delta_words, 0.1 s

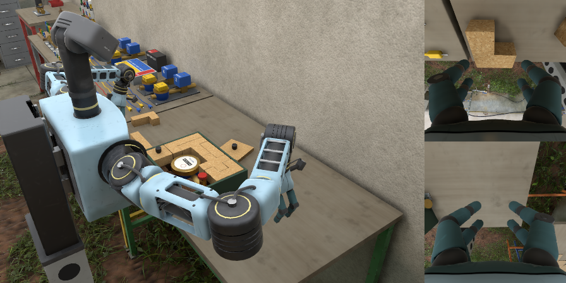R 144 701 775, 0 100 0, 54 0 -84, 44, tips 19 -31 131, 19 30 131, -19 30 131, -19 -31 131. L -463 796 1461, -36 90 -24, 55 0 -83, 84, tips 19 50 131, 19 -50 131, -19 -50 131, -19 50 131. Base. Camera 1660, -2 53 85, 100 3 0

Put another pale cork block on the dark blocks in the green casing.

R right 0 open 1i500500500m500499500r500500500 L down 17 tipaway 0 open 1t500500500i500500500m500500500r500500500 B500500500
